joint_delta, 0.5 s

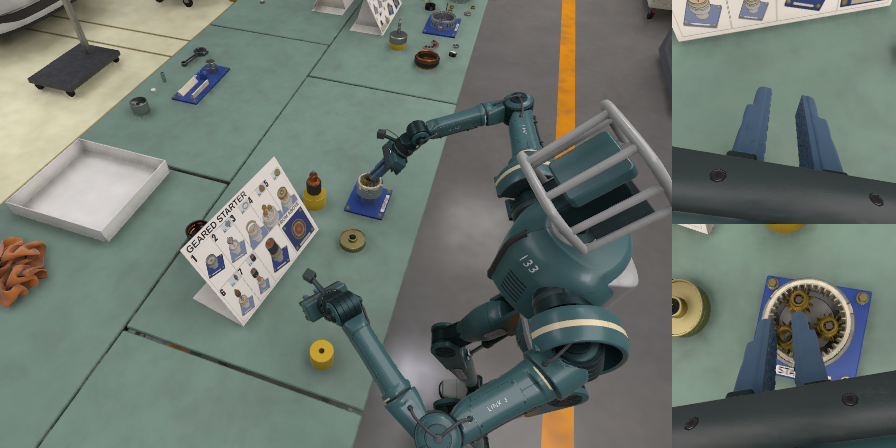R joints 58 98 -70 111 -95 41 9, 444 -468 146, 59 9 -81, 14 -99 0, 14. L joints 68 31 -63 91 -109 60 1, 590 40 183, 43 -55 -71, -78 -62 1, 21. Torso joints 386. Base. Camera 474 646 1171, 6 -65 -75, -100 -9 0

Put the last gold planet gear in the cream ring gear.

R489491490489501486485486
